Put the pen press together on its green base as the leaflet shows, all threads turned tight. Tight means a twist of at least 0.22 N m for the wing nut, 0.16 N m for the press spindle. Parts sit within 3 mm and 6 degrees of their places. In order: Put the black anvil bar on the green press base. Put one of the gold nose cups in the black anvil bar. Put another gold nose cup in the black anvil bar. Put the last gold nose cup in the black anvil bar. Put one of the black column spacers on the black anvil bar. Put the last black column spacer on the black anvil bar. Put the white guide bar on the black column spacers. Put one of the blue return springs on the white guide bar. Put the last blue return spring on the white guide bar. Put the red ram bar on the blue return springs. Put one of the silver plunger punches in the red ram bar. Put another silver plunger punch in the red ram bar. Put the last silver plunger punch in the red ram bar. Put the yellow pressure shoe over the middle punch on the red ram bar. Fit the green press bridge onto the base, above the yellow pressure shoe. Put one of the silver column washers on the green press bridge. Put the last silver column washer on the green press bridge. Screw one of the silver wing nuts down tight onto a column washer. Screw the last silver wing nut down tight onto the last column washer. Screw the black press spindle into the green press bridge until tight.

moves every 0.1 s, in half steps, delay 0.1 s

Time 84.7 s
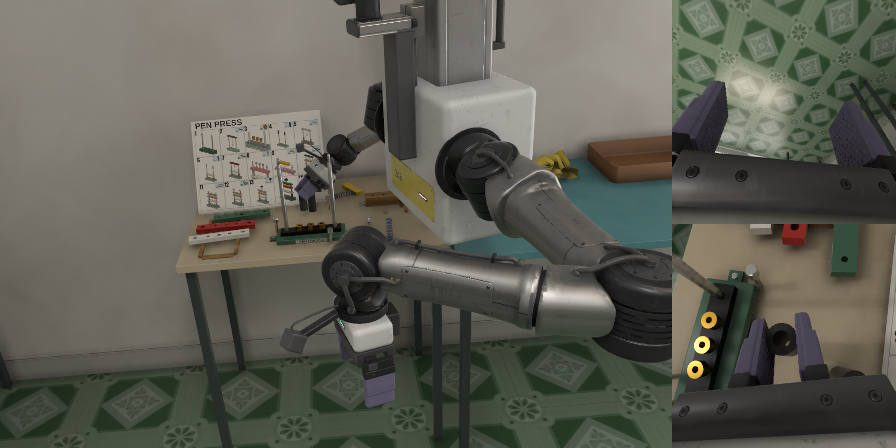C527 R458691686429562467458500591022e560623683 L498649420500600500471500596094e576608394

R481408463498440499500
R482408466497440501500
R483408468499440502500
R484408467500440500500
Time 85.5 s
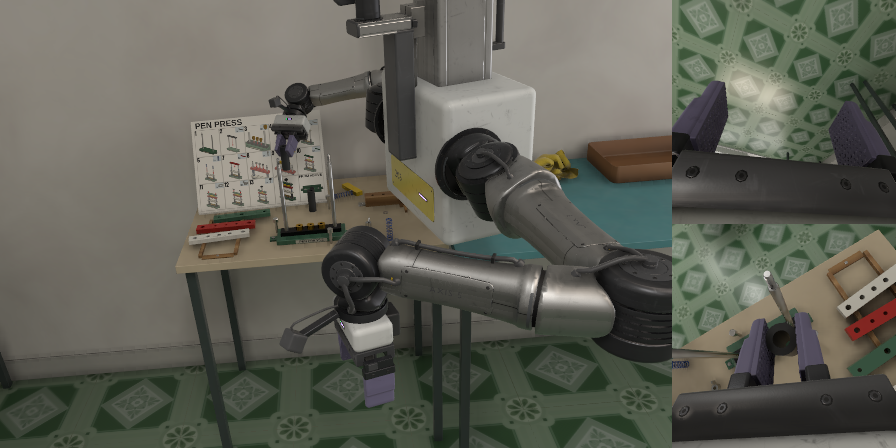C527 R451652672480562424403500526022e538613691 L498649420500600500471500596094e576608394

R487420464498440499500
R493440453498442499500
R499466445500448500500
R502500458500466500500
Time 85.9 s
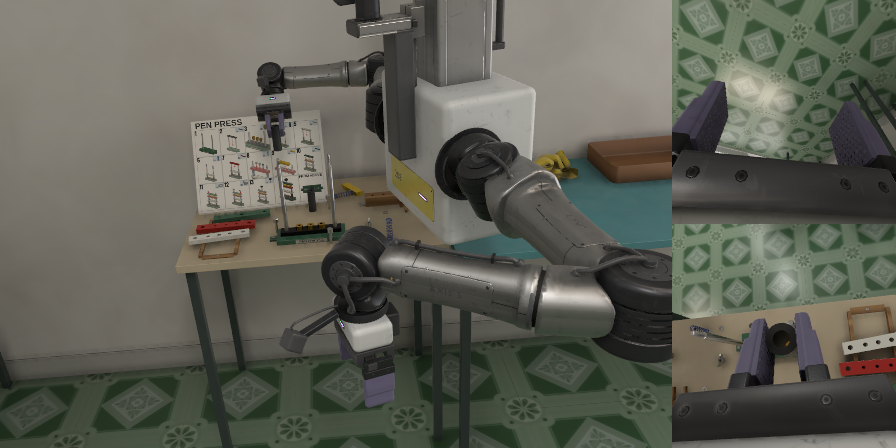C527 R449638664513562422401500484022e523610692 L498649420500600500471500596094e576608394

R502522479498484499500
R502520492498494499500
hold
hold
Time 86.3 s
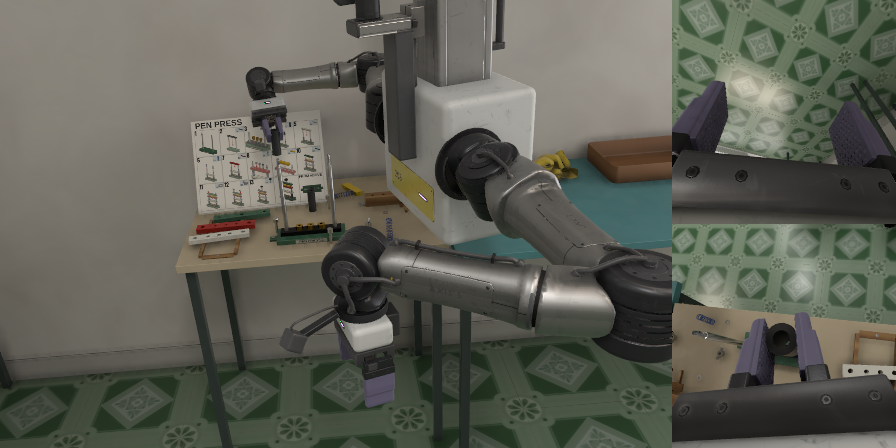C527 R450640659523561424404500471022e521610692 L498649420500600500471500596094e576608394

hold
R499506502
R500514500
R500528500502500501500
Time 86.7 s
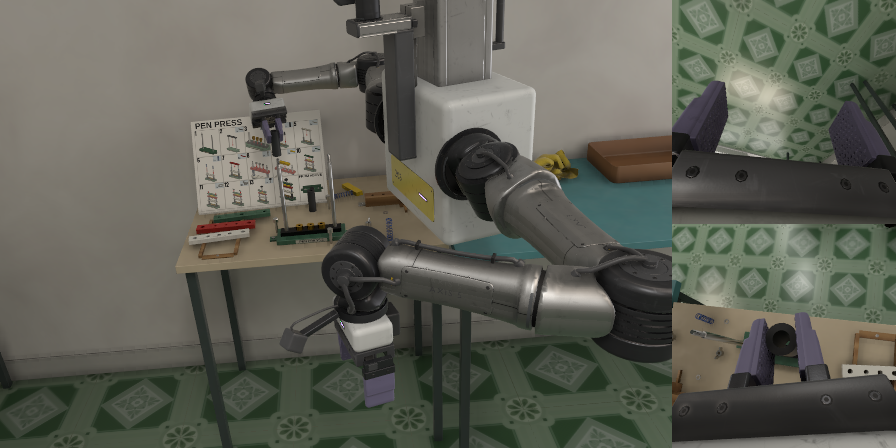C527 R449641659522561424404500472022e521610692 L498649420500600500471500596094e576608394

R500538500
R500546500
R500548500
R500532500
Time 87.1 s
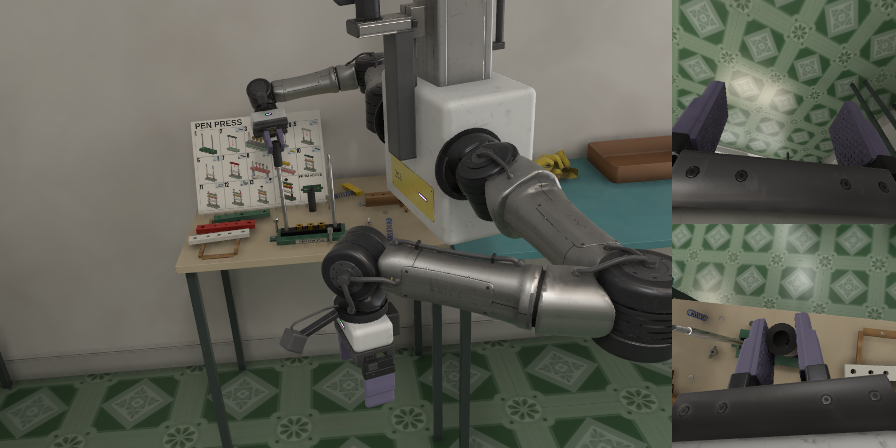C527 R449651659522562425404500472022e520610692 L498649420500600500471500596094e576608394

hold
hold
hold
hold
R500536500
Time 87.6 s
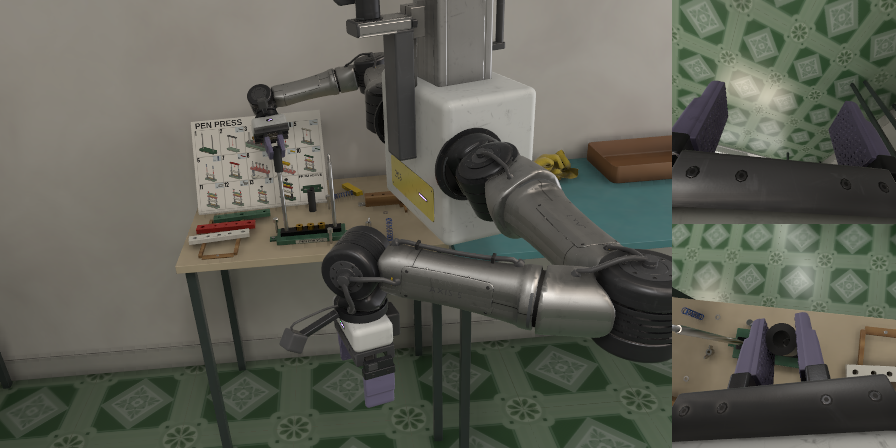C527 R449652659522562425404500472022e520610692 L498649420500600500471500596094e576608394

R499574502
R499598502
R499606502e468510497
R499612502
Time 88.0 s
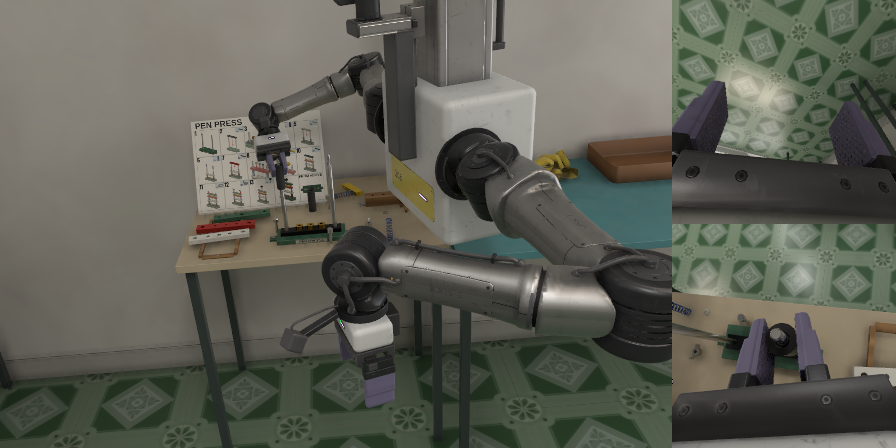C527 R449671659523561424404500471022e514611692 L498649420500600500471500596094e576608394

R501610503
R501594503
R501574503
R501552503
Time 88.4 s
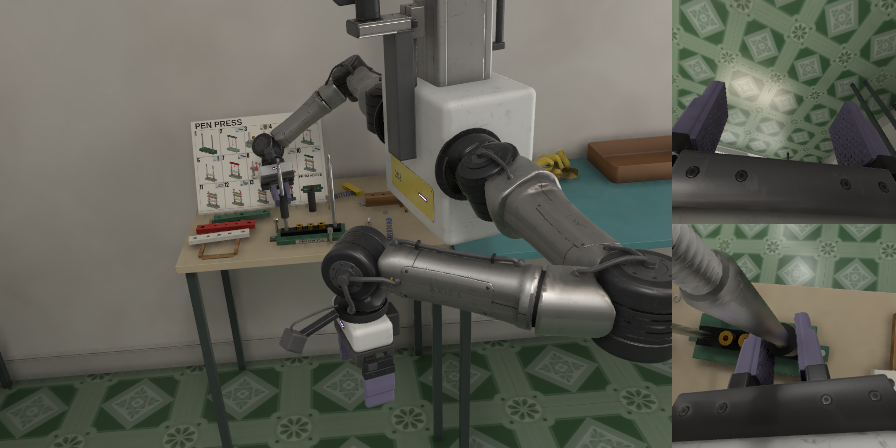C527 R449691659522562424404500472022e503612690 L498649420500600500471500596094e576608394

R501536503
R501526503
R501522503
R501512503
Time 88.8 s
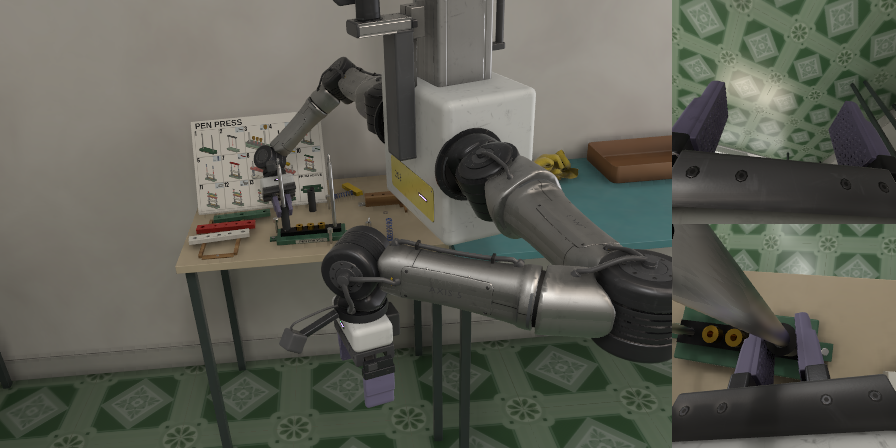C527 R449698659522562425404500472022e498613689 L498649420500600500471500596094e576608394

hold
hold
R502500501
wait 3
R502500501500500500511
hold
hold
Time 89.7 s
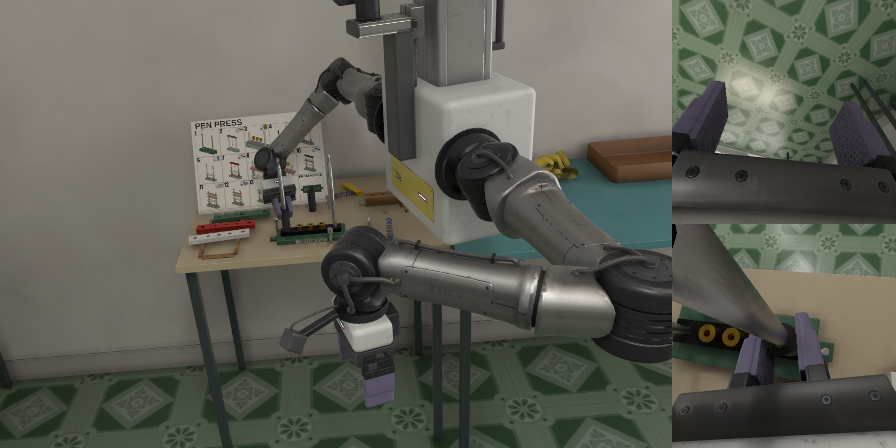C527 R449698659522562425404500472022e498613689 L498649420500600500471500596094e576608394

hold
hold
R498498499
R494496511
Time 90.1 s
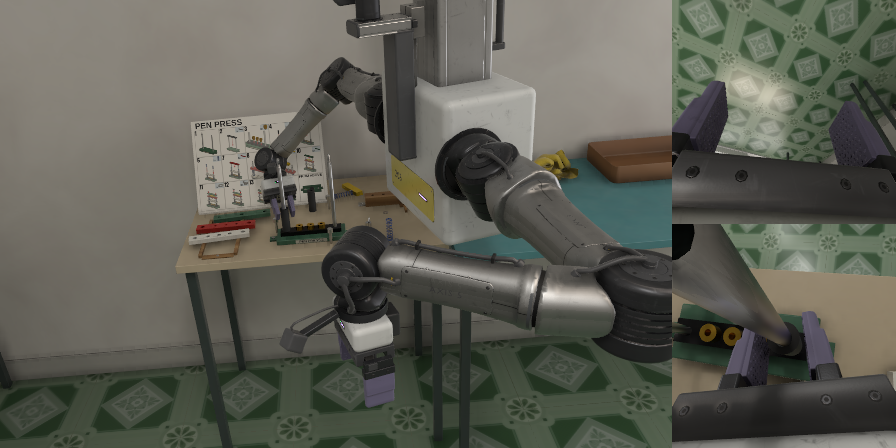C527 R450698659522562425404500472033e498613689 L498649420500600500471500596094e576608394

R488488539
R483482559
R482482556
R487488538
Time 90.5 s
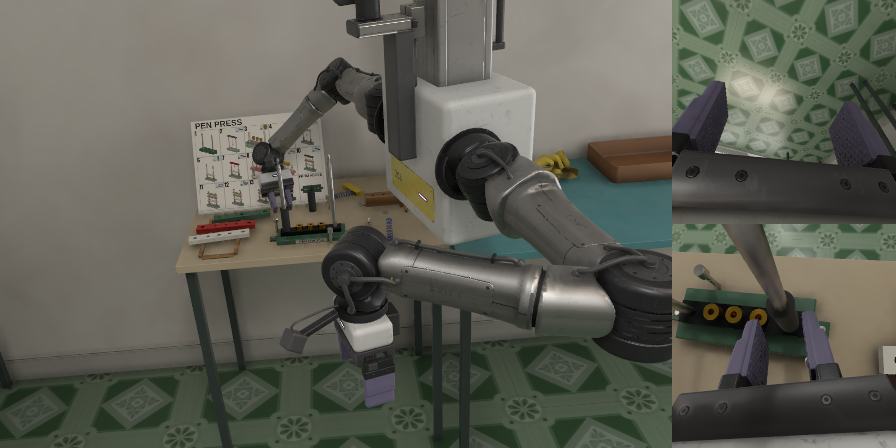C527 R447695669522562425404500472033e496613689 L498649420500600500471500596094e576608394

R496494516
hold
R500500500
hold
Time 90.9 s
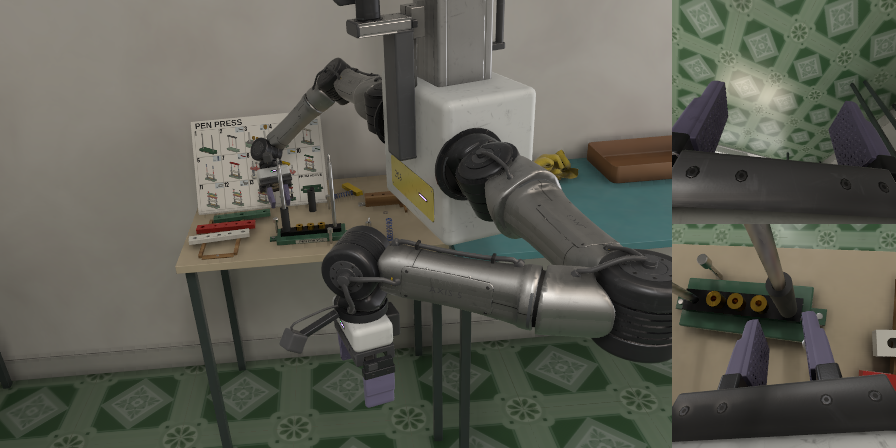C527 R446695671522562425404500472033e496613688 L498649420500600500471500596094e576608394

hold
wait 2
R500502500 L500498500
hold
Re494494499 L500496500
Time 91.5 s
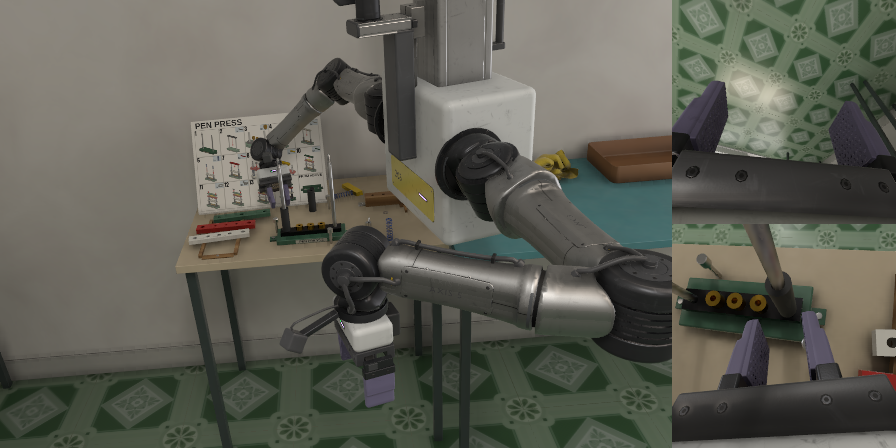C527 R446695671522562425404500472033e495613688 L498649420500600500471500596094e576608394

L500496500
L500496500
Re495494497 L500496500e500494500
L500492500e500492500
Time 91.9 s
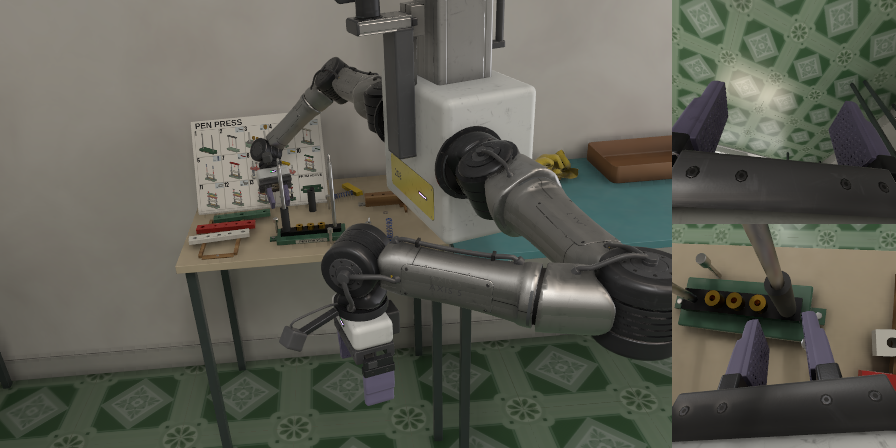C527 R446695671522562425404500472033e494612688 L498648420500600500471500596094e576607394

L500492500e500492500
L500494500e500494500
L500492500e500492500
L500492500e500490500
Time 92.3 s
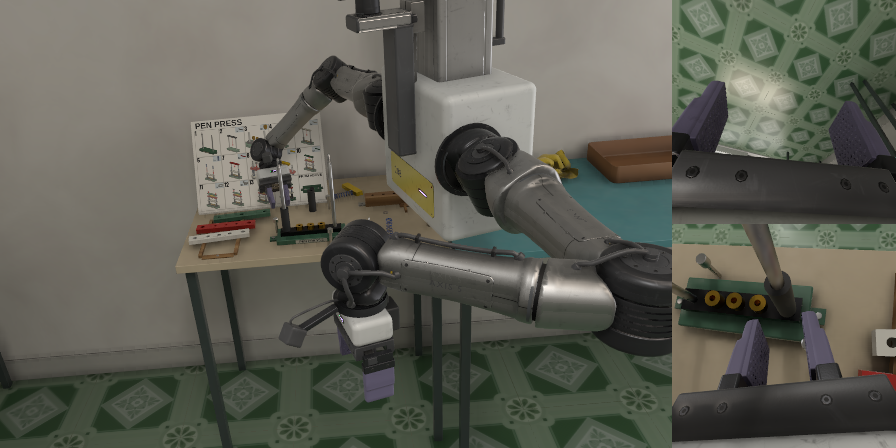C527 R446695671522562425404500472033e493611688 L498646420500600500471500596094e576605394

R500500500 L500490500e500490500
L500490500e500490500
L500490500e500490500
L500490500e500490500
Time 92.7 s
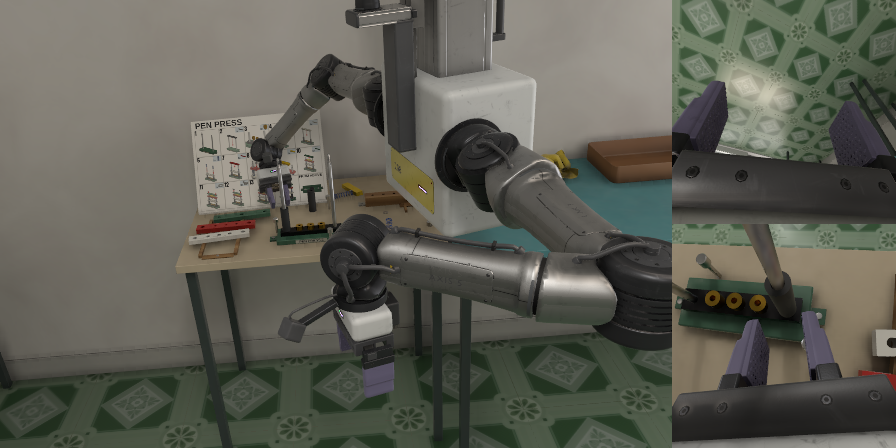C527 R446695671522562425404500472033e491609687 L498644420500600500471500596094e576603394

L500490500e500488500
L500488500e500488500
L500488500e500488500
Re488492496 L500488500e500488500
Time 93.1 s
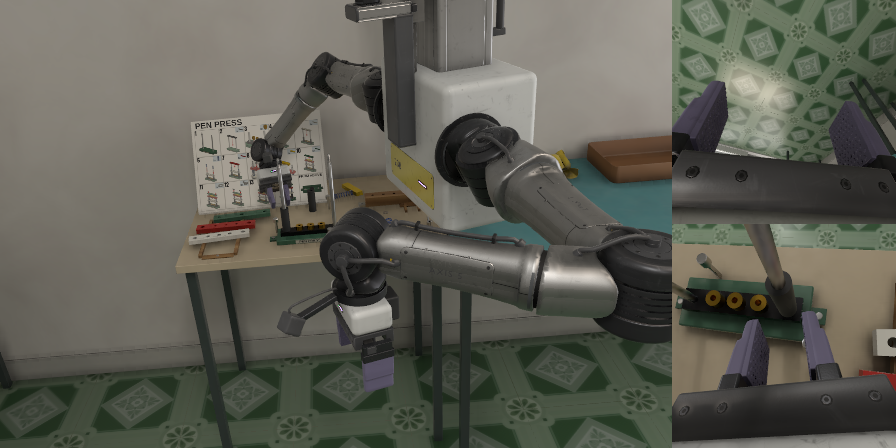C527 R446695671522562425404500472033e489607686 L498642420500600500471500596094e576600394

R500500500501502498500e487492495 L500486500e500486500
Re488492493 L500486500e500486500
R500500500500500500500 L500486500e500486500
L500486500e500486500
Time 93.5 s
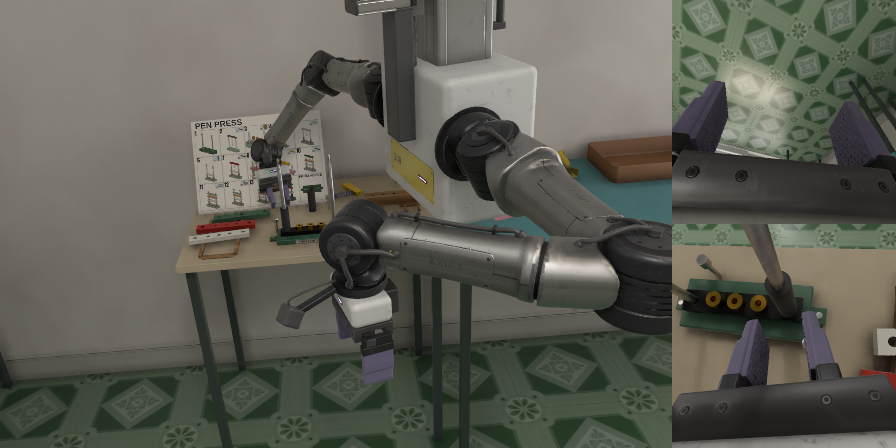C527 R446695671522562425404501472033e487606685 L498639420500600500471500596094e576598394

Re488494493 L500486500e500486500
Re491496495 L500486500e500486500
Re495498497 L500486500e500486500
Re497498496 L500484500e500484500
